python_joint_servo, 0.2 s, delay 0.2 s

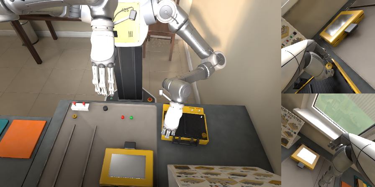R joints 106 40 -67 98 -104 94 -100, 561 37 443, 0 0 -100, 100 0 0, 104, tips 9 -10 133, 25 112 135, 7 113 135, -11 113 131. L joints 16 52 -37 126 27 -69 42, 549 262 66, 0 0 -100, -96 27 0, 18, tips 16 -33 134, 26 -65 135, 7 -68 135, -11 -43 70. Torso joints 723. Base. Camera 949 150 836, -64 -3 -77, -4 100 0
right.servo_j([1.858, 0.689, -1.162, 1.705, -1.813, 1.637, -1.748])
right.gripper.move(0.104)
right.move_thumb(0.009, -0.010, 0.133)
right.move_index(0.025, 0.112, 0.135)
right.move_middle(0.007, 0.113, 0.135)
right.move_ring(-0.011, 0.113, 0.131)
left.servo_j([0.281, 0.914, -0.650, 2.193, 0.471, -1.206, 0.732])
left.gripper.move(0.018)
left.move_thumb(0.016, -0.033, 0.134)
left.move_index(0.026, -0.065, 0.135)
left.move_middle(0.007, -0.068, 0.135)
left.move_ring(-0.011, -0.043, 0.070)
torso.move(0.723)
base.move(0.000, 0.000, 0.000)

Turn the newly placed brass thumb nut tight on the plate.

right.servo_j([1.857, 0.689, -1.162, 1.702, -1.813, 1.635, -1.751])
left.servo_j([0.545, 1.139, -0.802, 2.021, 1.387, -0.892, -0.379])
left.gripper.move(0.003)
left.move_thumb(0.016, -0.038, 0.133)
left.move_index(0.025, -0.063, 0.135)
left.move_middle(0.006, -0.064, 0.134)
left.move_ring(-0.011, -0.043, 0.066)
